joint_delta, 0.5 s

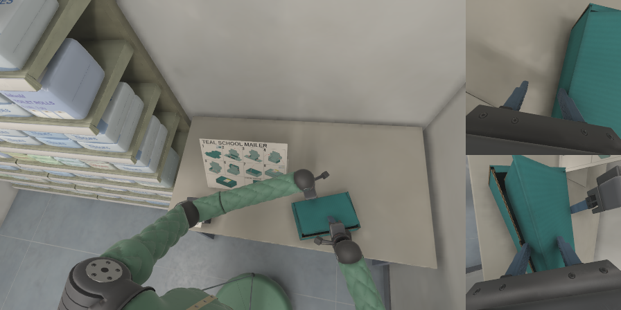R joints 3 41 -36 117 29 -55 -83, 600 -167 107, 48 38 -79, 62 49 61, 54. L joints 26 16 -50 92 28 -83 -3, 714 -33 68, 18 -16 -97, -78 -62 -5, 59. Torso joints 939. Base. Camera 324 -118 1325, 27 36 -89, 50 -84 -19

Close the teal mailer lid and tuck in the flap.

R620465431463565191526499 L499499498500495500504501 B500500500
